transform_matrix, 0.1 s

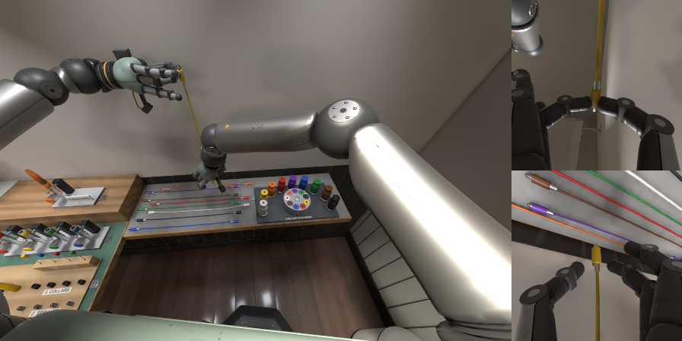R 592 230 980, 37 30 -88, -64 76 -1, 28, tips 0 -25 145, 23 41 147, 0 21 147, -23 41 147. L 597 237 1364, 18 -98 0, 98 18 0, 5, tips 0 10 130, 23 -85 143, 0 -13 131, -23 -75 146. Base. Camera 136 10 1513, 69 6 -72, 8 -100 0
right matrix: -0.668 -0.645 0.372 0.592 -0.571 0.764 0.299 0.230 -0.477 -0.013 -0.879 0.980; gripper: 0.028; thumb: 0.000 -0.025 0.145; index: 0.023 0.041 0.147; middle: 0.000 0.021 0.147; ring: -0.023 0.041 0.147
left matrix: 0.005 0.984 0.178 0.597 -0.004 0.178 -0.984 0.237 -1.000 0.004 0.005 1.364; gripper: 0.005; thumb: 0.000 0.010 0.130; index: 0.023 -0.085 0.143; middle: 0.000 -0.013 0.131; ring: -0.023 -0.075 0.146
base: 0.000 0.000 0.000

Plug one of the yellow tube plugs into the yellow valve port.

right matrix: -0.668 -0.645 0.372 0.592 -0.571 0.764 0.300 0.230 -0.478 -0.012 -0.878 0.980; gripper: 0.023; thumb: 0.000 -0.022 0.145; middle: 0.000 0.020 0.147
left matrix: 0.004 0.984 0.177 0.597 -0.004 0.177 -0.984 0.237 -1.000 0.004 0.005 1.364; gripper: 0.000; thumb: 0.000 0.001 0.124; index: 0.023 -0.088 0.141; middle: 0.000 0.001 0.123; ring: -0.023 -0.076 0.146
